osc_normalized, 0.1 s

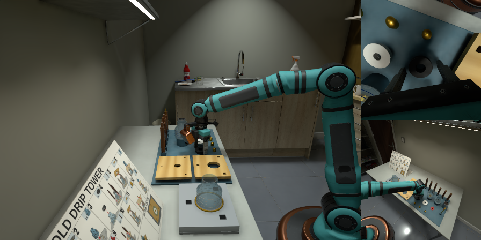R 709 -126 31, 0 0 -100, -67 74 0, 78. Camera 586 912 562, 20 -92 -33, -98 -21 -2

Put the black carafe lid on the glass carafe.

[0.000, 0.000, 0.000, 0.000, 0.000, 0.000, -0.42]
